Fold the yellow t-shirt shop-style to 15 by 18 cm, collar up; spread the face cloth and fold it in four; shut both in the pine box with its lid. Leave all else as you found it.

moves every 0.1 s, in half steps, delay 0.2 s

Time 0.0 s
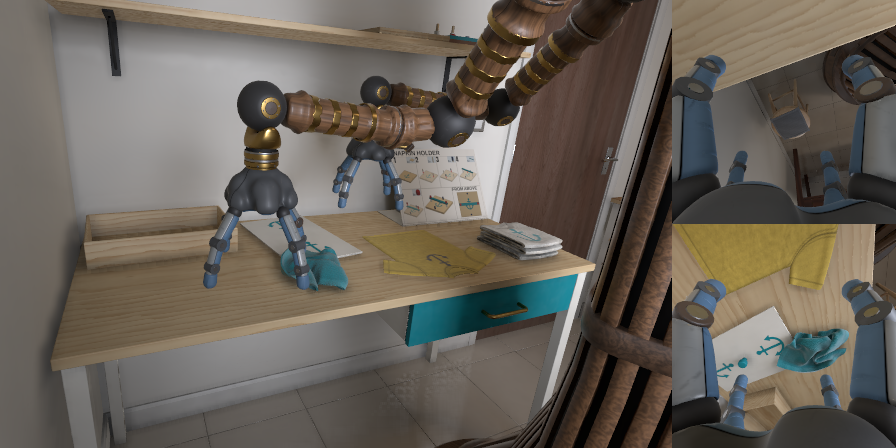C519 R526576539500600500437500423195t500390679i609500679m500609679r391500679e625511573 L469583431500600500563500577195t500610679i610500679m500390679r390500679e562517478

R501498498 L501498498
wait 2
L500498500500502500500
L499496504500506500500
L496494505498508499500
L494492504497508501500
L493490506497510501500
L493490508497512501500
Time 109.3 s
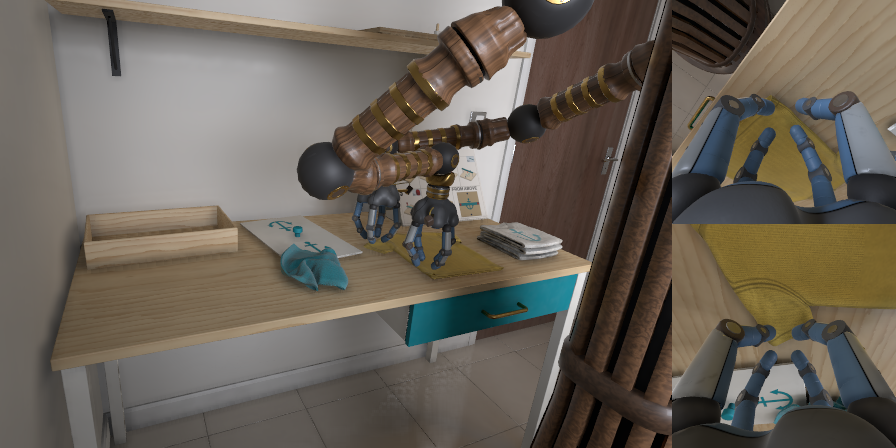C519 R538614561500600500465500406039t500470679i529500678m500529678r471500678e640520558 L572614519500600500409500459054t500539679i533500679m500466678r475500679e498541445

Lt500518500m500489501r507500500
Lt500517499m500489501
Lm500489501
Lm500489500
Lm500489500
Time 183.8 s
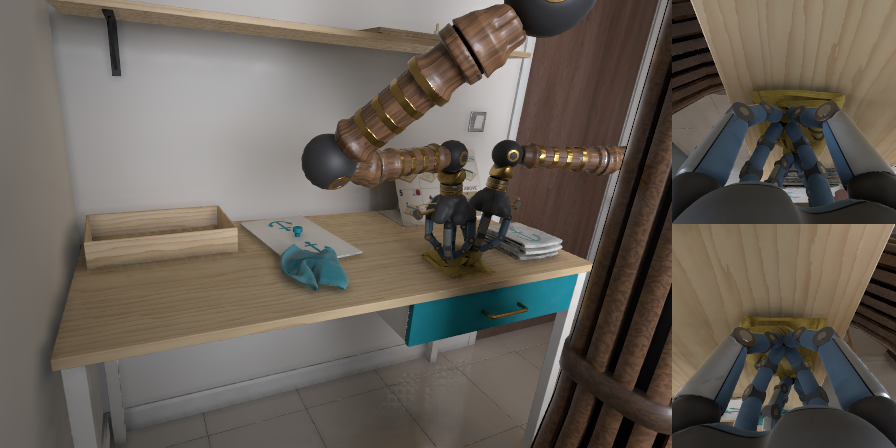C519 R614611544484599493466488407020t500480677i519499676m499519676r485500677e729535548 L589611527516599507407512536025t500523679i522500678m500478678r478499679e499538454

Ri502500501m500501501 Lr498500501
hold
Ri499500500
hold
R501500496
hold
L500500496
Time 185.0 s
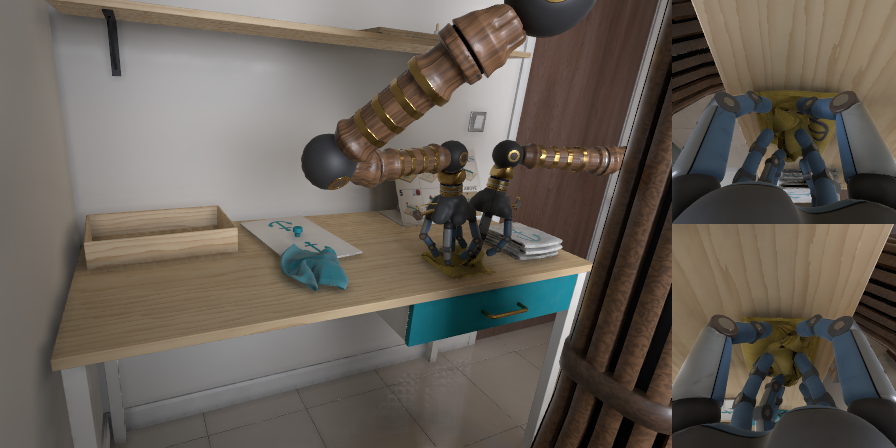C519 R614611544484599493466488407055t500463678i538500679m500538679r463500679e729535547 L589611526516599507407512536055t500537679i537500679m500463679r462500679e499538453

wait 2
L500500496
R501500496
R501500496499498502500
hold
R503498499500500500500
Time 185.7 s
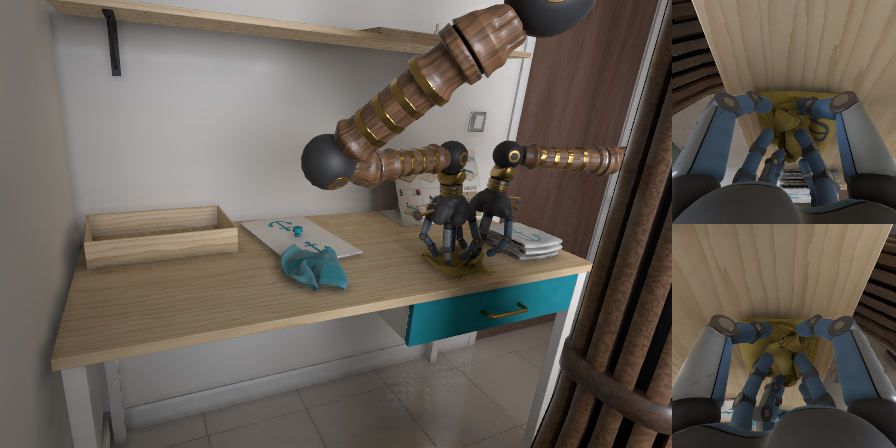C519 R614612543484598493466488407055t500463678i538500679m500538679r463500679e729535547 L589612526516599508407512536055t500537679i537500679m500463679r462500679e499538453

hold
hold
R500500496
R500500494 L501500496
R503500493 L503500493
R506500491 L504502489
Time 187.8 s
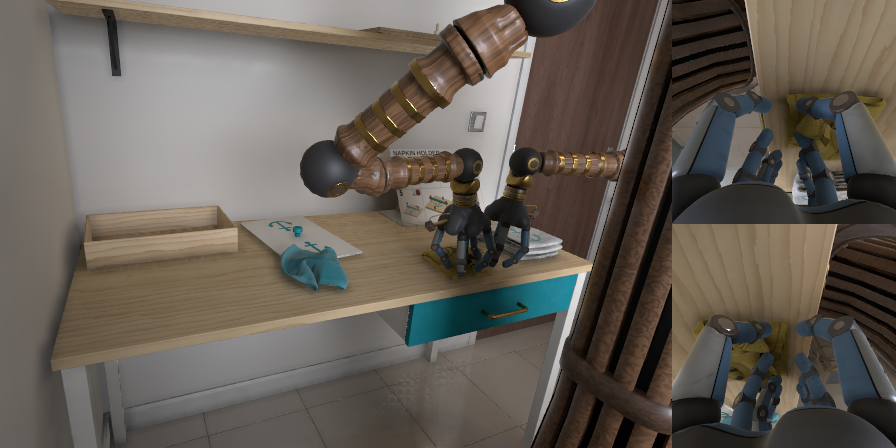C519 R622614528484599493466488407055t500463678i538500679m500538679r463500679e736536542 L595614512516598507407513535055t500537679i537500679m500463679r462500679e499541447

R513502473 L509500476
R512500475 L508502480
R510498480 L507500483
R508498486 L503496486
R506494491 L500494489
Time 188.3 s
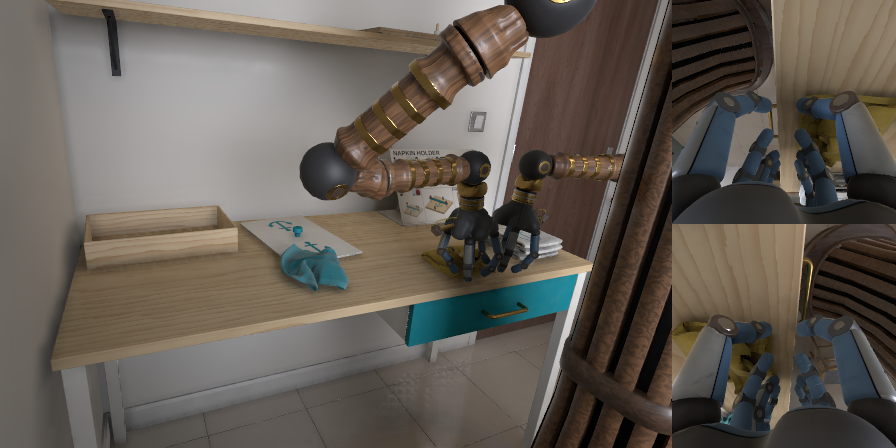C519 R625614521484599493466488407055t500463678i538500679m500538679r463500679e739536540 L598614506516598507407513535055t500537679i537500679m500463679r462500679e499541445

R507486494 L497488490
R510480495 L495482491
R510478497 L492476493
R510476497e507494498 L492476493
R509476499e508496497 L492478493
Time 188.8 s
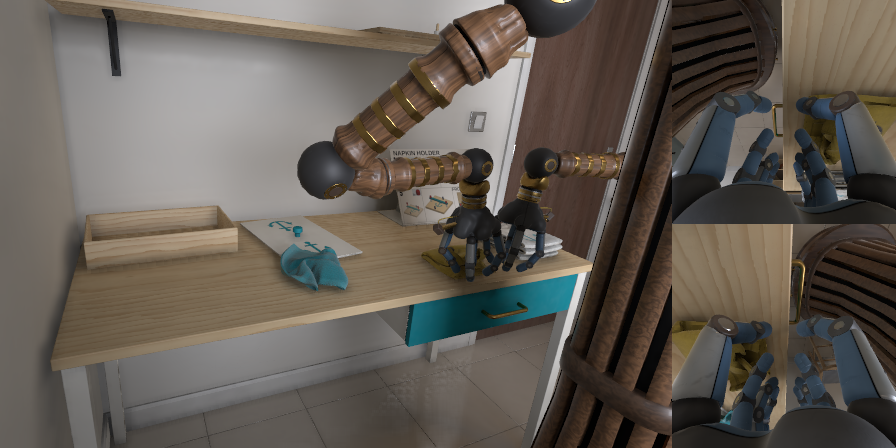C519 R627612519484599493466488407055t500463678i538500679m500538679r463500679e741535540 L598612504516598507407513535055t500537679i537500679m500463679r462500679e498540444

R508480501 L494478493
R506482500 L496482494
R506486500 L495486496
R504490500 L497490497e500500496
R501494498 L499494497
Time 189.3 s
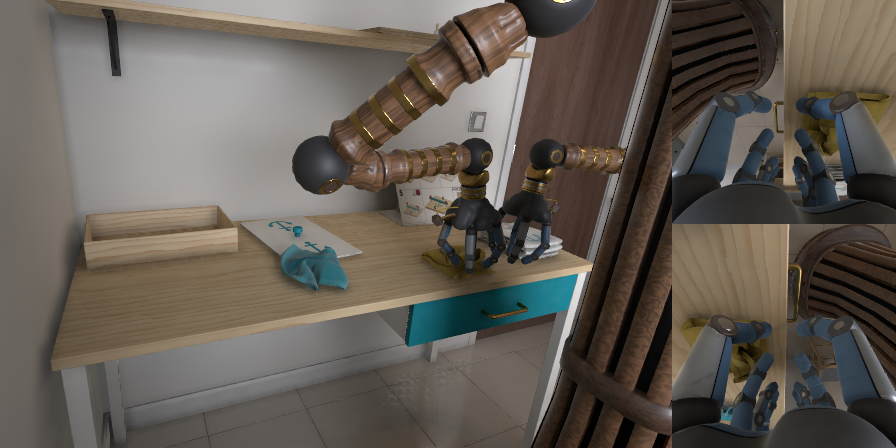C519 R630606520484599493466488407055t500463678i538500679m500538679r463500679e743533539 L596606502516598507407513535055t500537679i537500679m500463679r462500679e495538443

hold
L499498497
hold
hold
R500496500t500497500i502500500m500503500r497500500 L499498502t500502500i502500500m500497500r498500500
R500494504t500492500i507500500m500507500r492500500 L496496505t500507500i507500500m500492500r493500500
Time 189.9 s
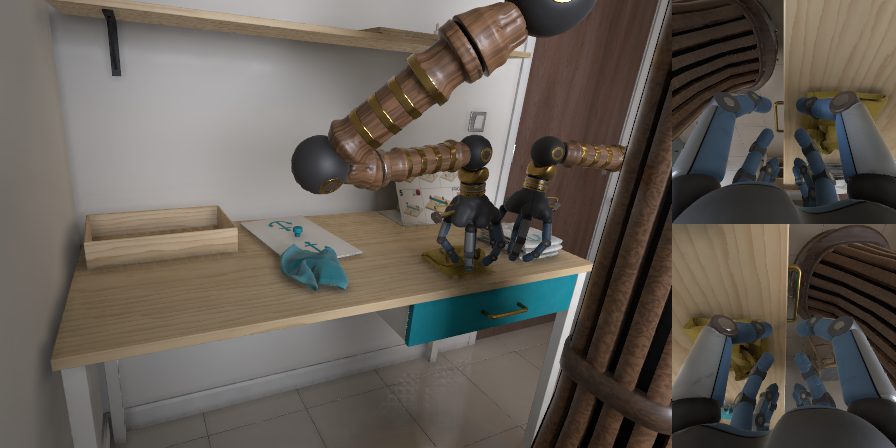C519 R630605520485599493466488407055t500463678i538500679m500538679r463500679e744532540 L595604502516598507407513535055t500537679i537500679m500463679r462500679e495538442

R498492510 L493492508i507500500
R498488516 L490488513
R496484522r498500500 L486484518
R494484528498502499500 L484482524
R492486531 L485486528
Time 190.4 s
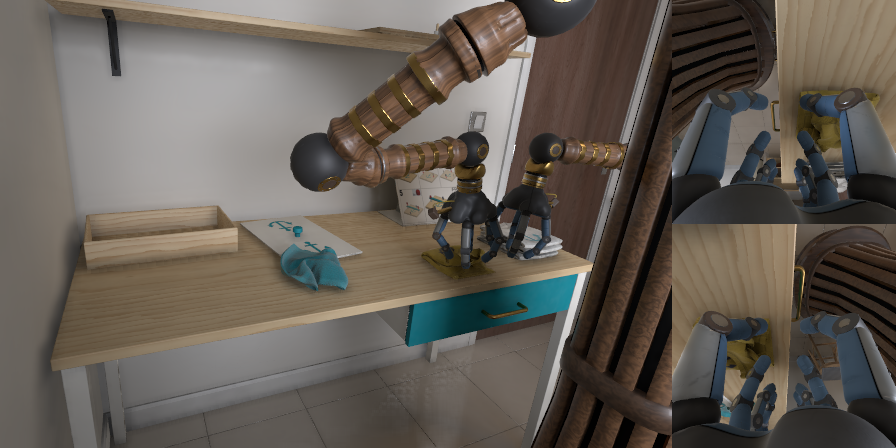C519 R630602523484599493466488407069t500455679i544500679m500544679r455500679e744531541 L593603505516598507407513535069t500544679i544500679m500456679r456500679e494537443

R492488531 L484488530
R488490530e490500509 L484492530
R486494529 L486494529
R484496530 L486494531502502501500e503498514
R485496533 L485496533
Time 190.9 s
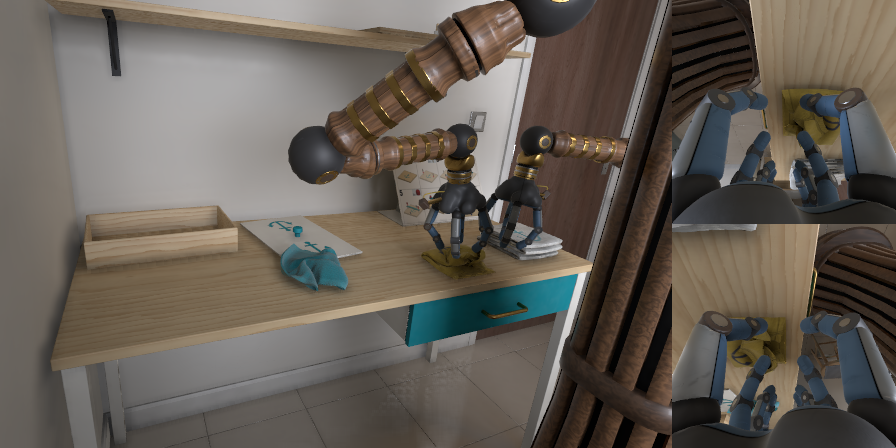C519 R627599532485598492466487407070t500455678i545500679m500545679r455500679e742530544 L589599513516598507407513535069t500544679i545500679m500455679r456500679e493534447

R486496531 L487496534
R483496532 L487496534
R481498531 L488496532
R482498529 L488498532
R486498525 L492498527
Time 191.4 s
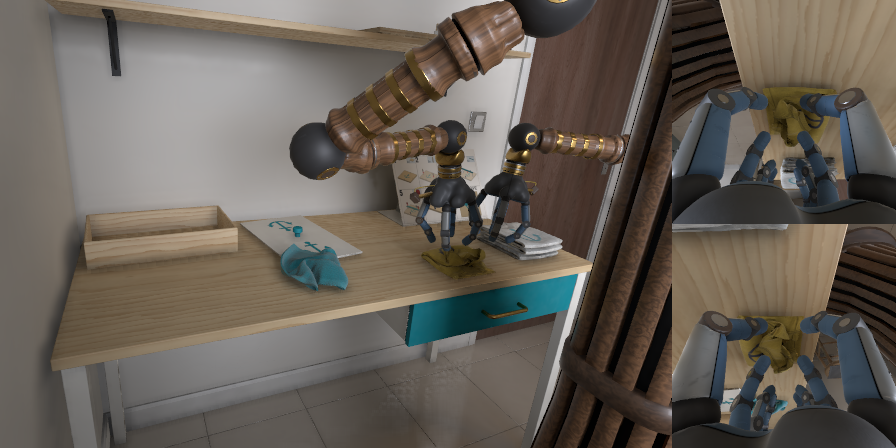C519 R622599541485599492466487407070t500455678i545500679m500545679r455500679e737529548 L585599523516598507407512536069t500544679i545500679m500455679r456500679e493533451

R488498519 L494498521
R491498512 L497498514
R493498506 L497500507
hold
L501498498
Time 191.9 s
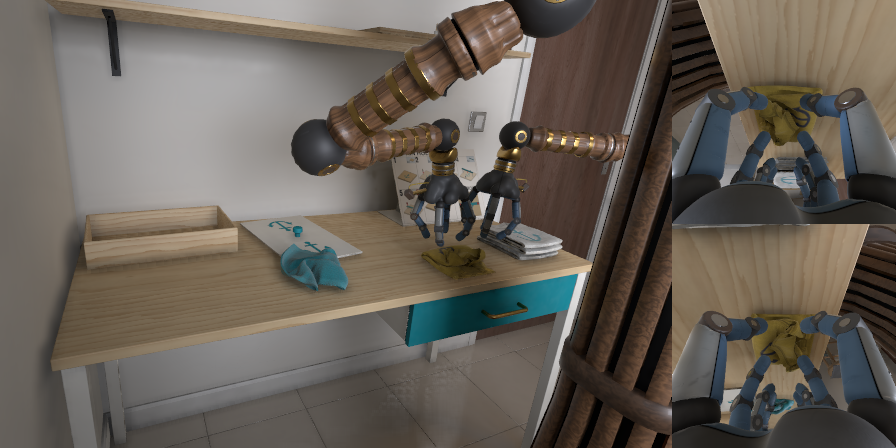C519 R618598547485599492466487407070t500455678i545500679m500545679r455500679e733528551 L583598530516598507407512536069t500544679i545500679m500455679r456500679e494532455

R501498498
hold
Rt500497501i503500500m500503500r497500500 Lt500496500i498500500m500503500r504500500
Rt500494501i506500500m500506500r494500500 L497498497499498502500t500491500i492500500m500509500r509500500
R498498499t500495500 L493498495499496502500t500487500i488500500m500513500r513500500
R494496498497500497500 L488496493499494502500t500492500i488500500m500512500r511500500
R491496496496498494500 L483494489497494501500t500494500i495500500m500506500
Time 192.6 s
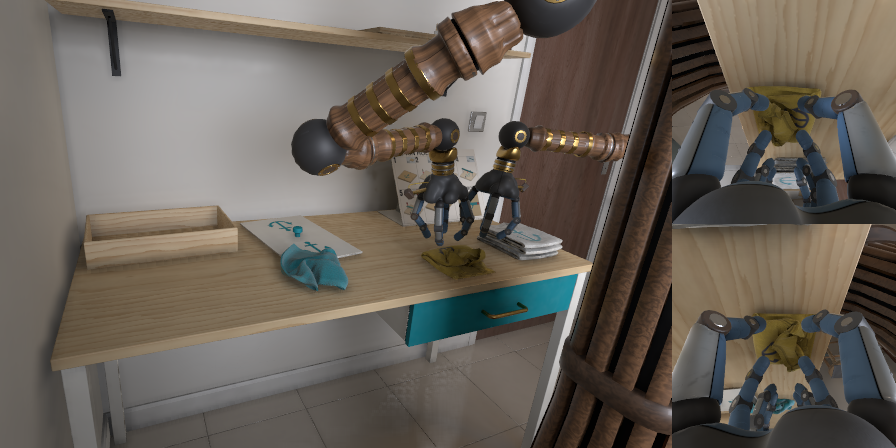C519 R618598547485599492466487407078t500451679i548500679m500548679r451500679e733528551 L582598530515599507407512535058t500538679i540500679m500460679r461500679e494532455

R486496497494498493500 L475492486497490501500t500499499m500502499r502500499
R486494499494500493500 L469490486497486503500t500495498i495500498m500506497r506500497
R483496495492500493500 L466490482496486505500t500499500i497500500m500502500r501500500
R480496496491498490500 L464490482496486505500
R480498496491498490500 L462492481496484505500
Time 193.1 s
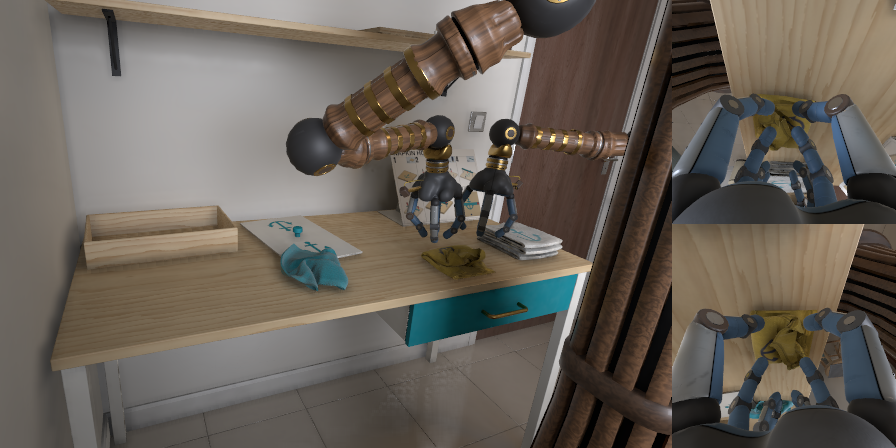C519 R615597547490599487465485407081t500449679i551500679m500550679r449500679e727528555 L576597527513599506404511525038t500529678i531500678m500471678r472500678e492531451

R480498496491498490500 L460492480496484505500
R481498495491498490500 L462494481497486503500
R478498496493498491500 L464494482496486505500
R478500496492500493500 L464494482496488505500
R477502498490500492500 L464496482496490505500
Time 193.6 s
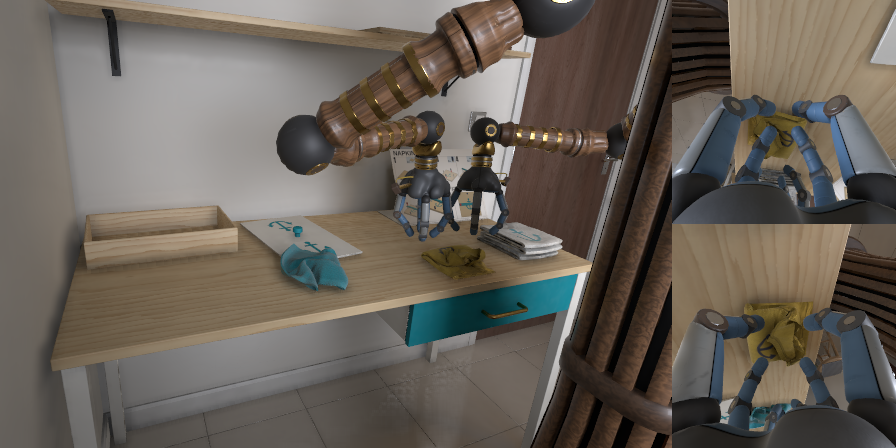C519 R610597546500598478465480408081t500449679i551500679m500551679r449500679e715528560 L565595522508600504401508511040t500530679i530500679m500470679r470500679e488529443

R478504496491498490500 L462496481496490505500
R476506495491498490500 L462496481498490506500
R476508495490500492500 L462496481499490504500
R475508497492500493500 L464496482499492504500
R476508495492498493500 L466496482498492506500
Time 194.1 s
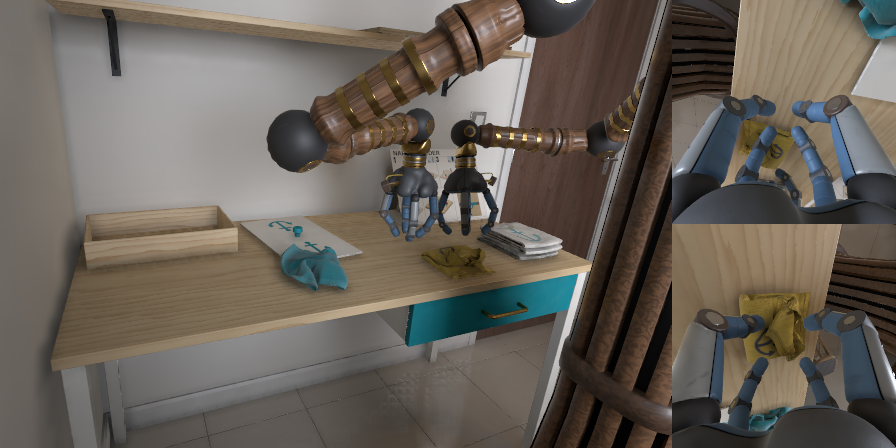C519 R603598545510595469464475410081t500449679i551500679m500551679r449500679e702528563 L554594517504600502400504500040t500530679i530500679m500470679r470500679e485527436

R479508494492498493500 L470496484498492506500
R484508496494500493500 L475498488497494503500
R488506497495500496500 L480498490497494501500
R491504496 L488498493499496502500
R496502499500500500500 L494498493
